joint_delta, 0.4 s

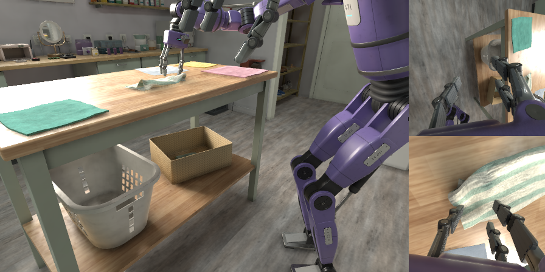R joints 71 48 -36 80 60 -87 98, 692 -194 884, 18 9 -98, 88 43 20, 60. L joints 67 127 -70 107 -42 41 43, 472 504 1054, 41 -23 -88, 77 -44 47, 74. Torso joints 458. Camera 471 881 1063, 6 -91 -41, -100 -7 1

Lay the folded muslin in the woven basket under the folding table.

R539488475448528475359500
